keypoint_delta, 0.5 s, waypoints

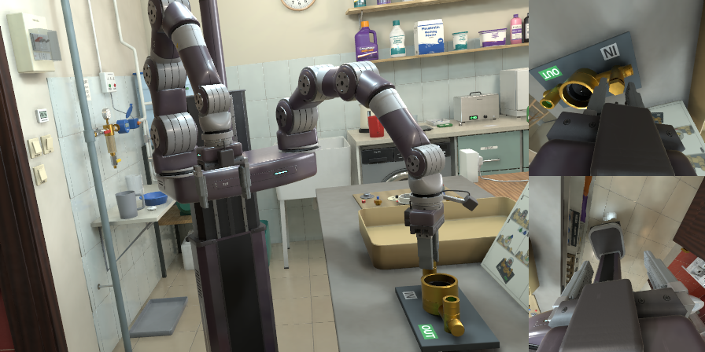R -119 262 1100, 0 100 0, -90 0 -44, 94. L 318 436 1035, 0 100 0, 55 0 84, 36. Base. Camera 1394, -2 20 98, 99 11 0

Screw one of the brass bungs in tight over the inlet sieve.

R500500500 L500500500479499508522499492 B500500500
